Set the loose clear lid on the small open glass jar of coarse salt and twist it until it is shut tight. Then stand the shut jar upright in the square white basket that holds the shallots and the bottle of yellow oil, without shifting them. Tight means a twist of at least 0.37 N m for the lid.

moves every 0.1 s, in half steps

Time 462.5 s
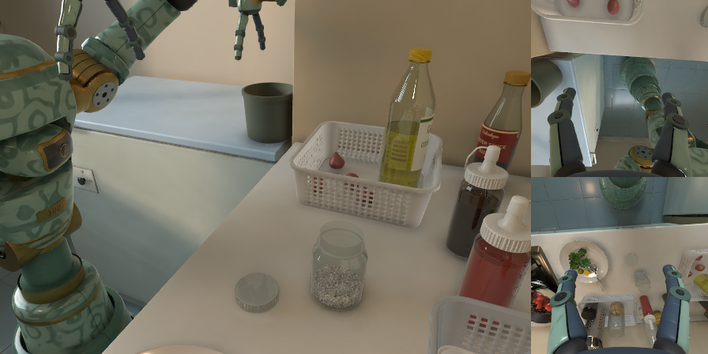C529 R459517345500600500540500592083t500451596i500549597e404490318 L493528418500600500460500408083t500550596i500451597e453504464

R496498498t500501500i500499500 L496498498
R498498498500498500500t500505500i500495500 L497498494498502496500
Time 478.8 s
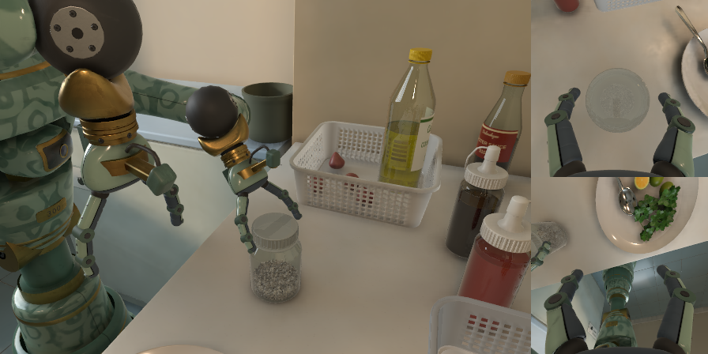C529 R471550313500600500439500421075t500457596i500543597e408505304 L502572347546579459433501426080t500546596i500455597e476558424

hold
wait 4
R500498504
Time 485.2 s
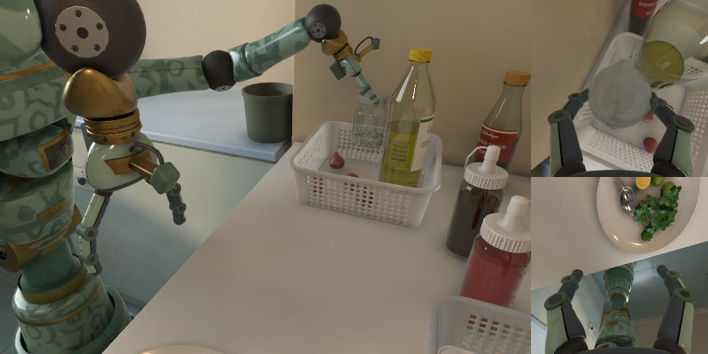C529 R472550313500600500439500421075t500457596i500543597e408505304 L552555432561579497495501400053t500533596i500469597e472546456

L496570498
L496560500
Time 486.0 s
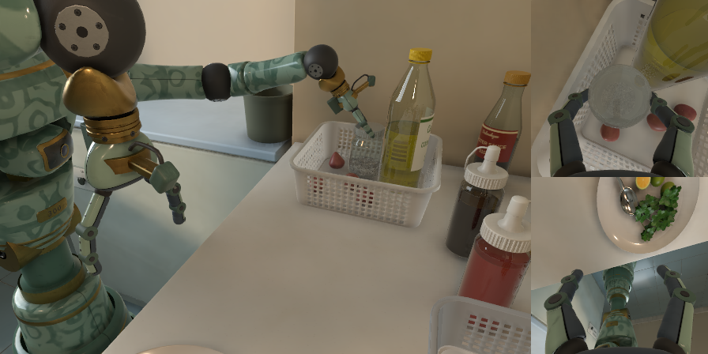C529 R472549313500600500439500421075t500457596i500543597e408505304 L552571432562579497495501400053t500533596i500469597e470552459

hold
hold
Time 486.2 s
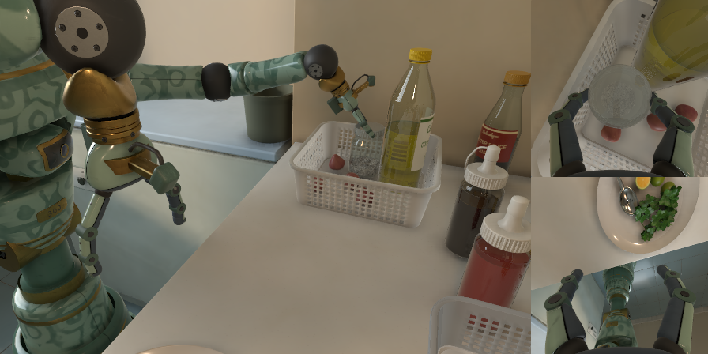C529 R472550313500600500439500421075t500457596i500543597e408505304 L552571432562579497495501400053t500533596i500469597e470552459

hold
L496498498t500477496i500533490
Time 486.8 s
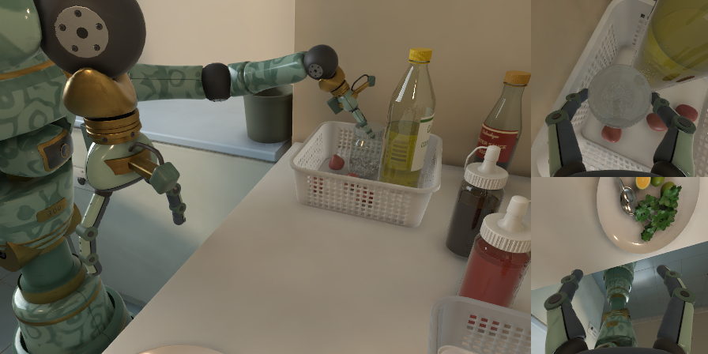C529 R472550313500600500439500421075t500457596i500543597e408505304 L552571432562579497495501400059t500536596i500466597e470552459

L496496498t500509500i500491500
L496484498t500505500i500494500
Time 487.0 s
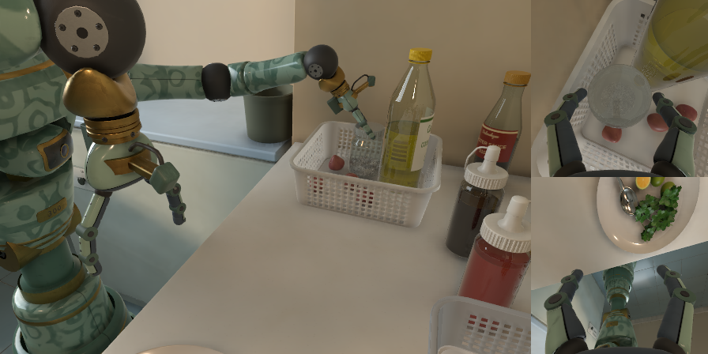C529 R472550313500600500439500421075t500457596i500543597e409505304 L552571432562579497495501400070t500541596i500460597e470552459

L492466499t500501500i500498500
L478436500
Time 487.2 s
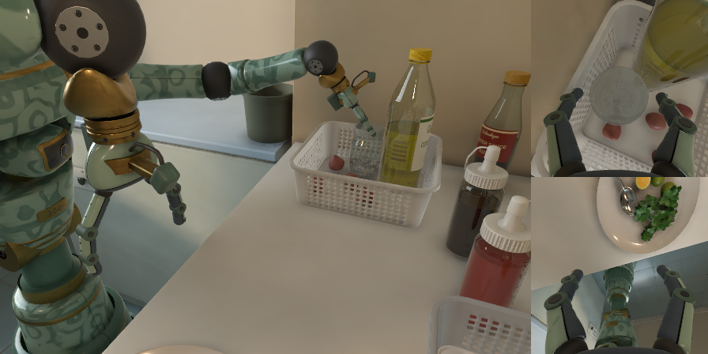C529 R472550313500600500439500421075t500457596i500543597e409505304 L552569432562579497495501400074t500543596i500458597e470551459

R496498500 L462410502t500499500
L450398503
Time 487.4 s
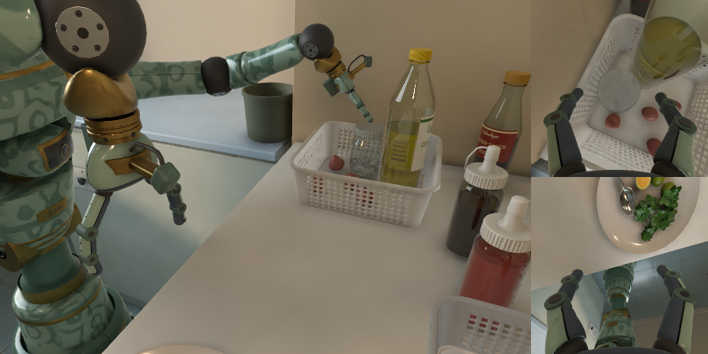C529 R472550313500600500439500421075t500457596i500543597e408505304 L549559432562579497495501400073t500542596i500458597e470548460

L444400503
L444412503
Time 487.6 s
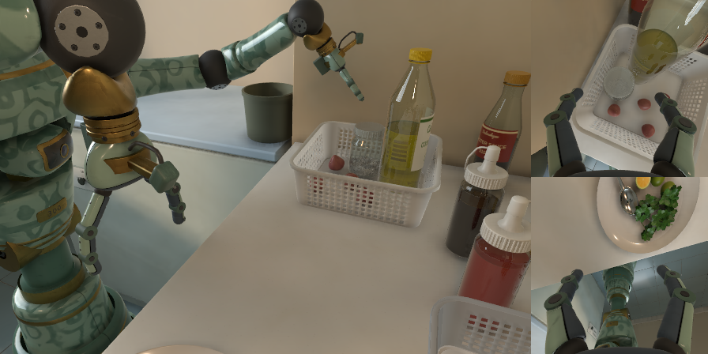C529 R471549313500600500439500421075t500457596i500543597e408505304 L543548432562579497495501400073t500542596i500458597e469545462

L446426503
L458446502
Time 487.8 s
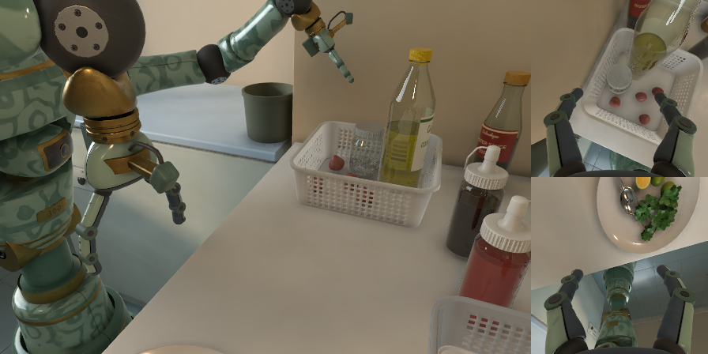C529 R471549313500600500439500421075t500457596i500543597e409505304 L539542433562579497495501400073t500542596i500458597e468542464

L470466501e498482504
L484482500
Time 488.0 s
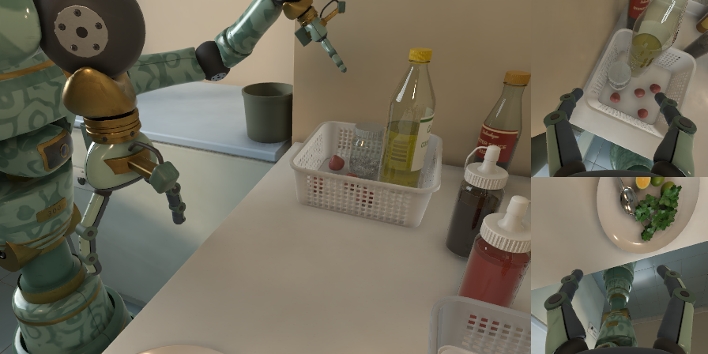C529 R472550313500600500439500421075t500457596i500543597e409505304 L534537433562579497495501400073t500542596i500458597e467541464

hold
hold
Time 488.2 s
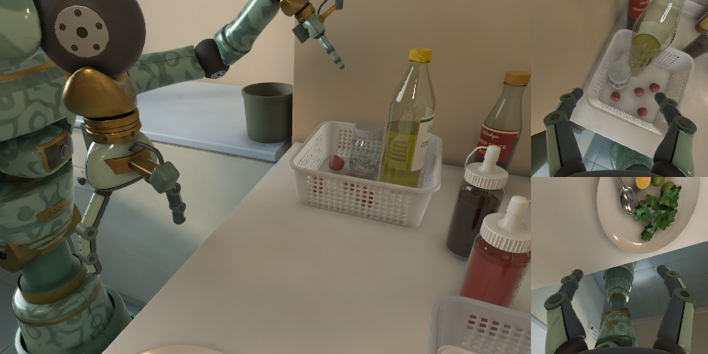C529 R472549313500600500439500421075t500457596i500543597e409505304 L534536433562579497495501400073t500542596i500458597e467540465

hold
hold
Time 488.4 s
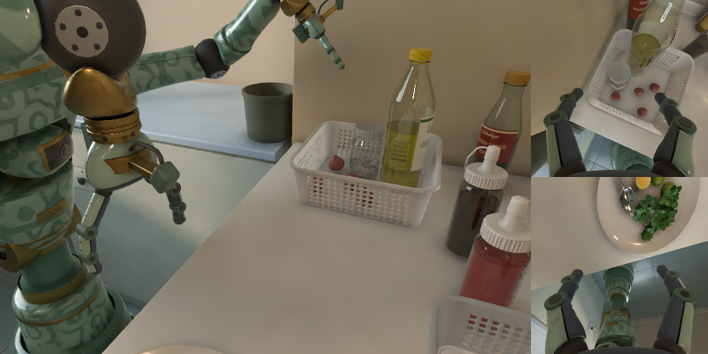C529 R472549313500600500439500421075t500457596i500543597e409505304 L534536433562579497495501400073t500542596i500458597e467540465

hold
hold
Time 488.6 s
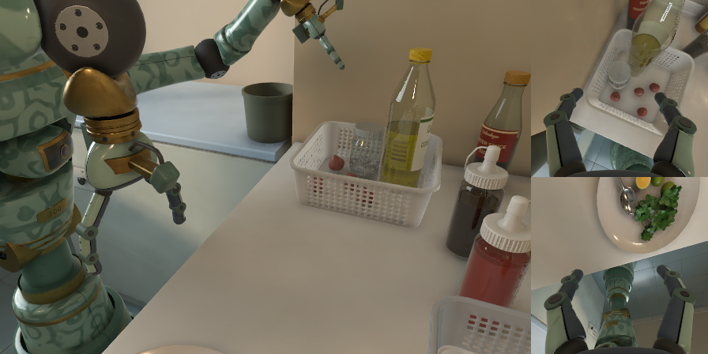C529 R472549313500600500439500421075t500457596i500543597e409505304 L534536433562579497495501400073t500542596i500458597e467540465

hold
hold
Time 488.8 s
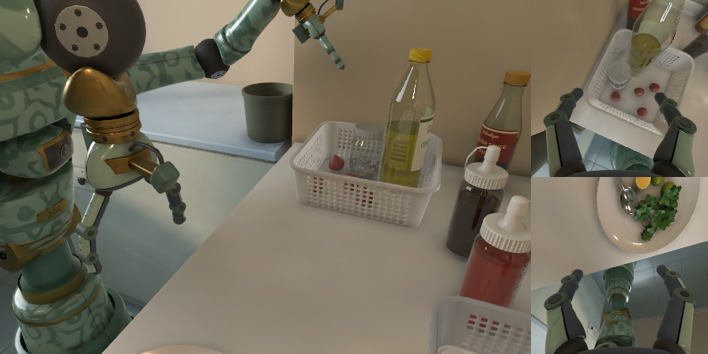C529 R472549313500600500439500421075t500457596i500543597e409505304 L534536433562579497495501400073t500542596i500458597e467540465

done
